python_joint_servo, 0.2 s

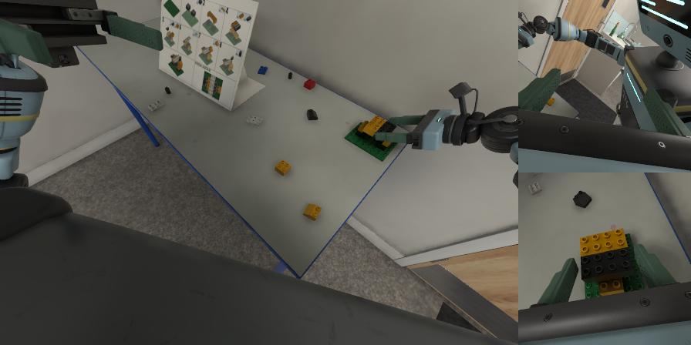R joints 106 50 -83 77 -54 39 -57, 679 -226 68, 42 72 -55, 86 -51 0, 75. L joints 68 52 2 118 -36 78 -19, 377 223 361, -16 -98 -7, -94 13 33, 110. Torso joints 316. Base. Camera 209 18 453, 52 14 -84, 26 -97 0
right.servo_j([1.848, 0.867, -1.447, 1.338, -0.946, 0.686, -1.002])
right.gripper.move(0.075)
left.servo_j([1.180, 0.905, 0.031, 2.056, -0.628, 1.366, -0.325])
left.gripper.move(0.110)
torso.move(0.316)
base.move(0.000, 0.000, 0.000)

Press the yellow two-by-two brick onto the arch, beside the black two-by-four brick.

right.servo_j([1.911, 0.890, -1.464, 1.403, -0.985, 0.690, -0.908])
left.servo_j([1.179, 0.905, 0.032, 2.056, -0.628, 1.366, -0.325])
